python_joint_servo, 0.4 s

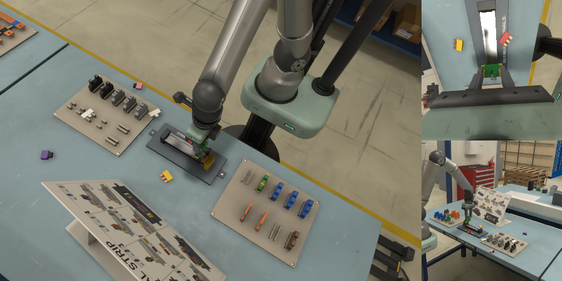R joints 44 18 35 124 -15 42 -89, 430 -91 107, 0 0 -100, -100 0 0, 37. Torso joints 478. Base. Camera 816 75 840, -48 -17 -86, -51 85 12
arm.servo_j([0.771, 0.313, 0.614, 2.161, -0.262, 0.740, -1.554])
arm.gripper.move(0.037)
torso.move(0.478)
base.move(0.000, 0.000, 0.000)

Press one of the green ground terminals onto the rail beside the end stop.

arm.servo_j([0.751, 0.355, 0.624, 2.186, -0.321, 0.689, -1.476])
arm.gripper.move(0.000)
torso.move(0.477)
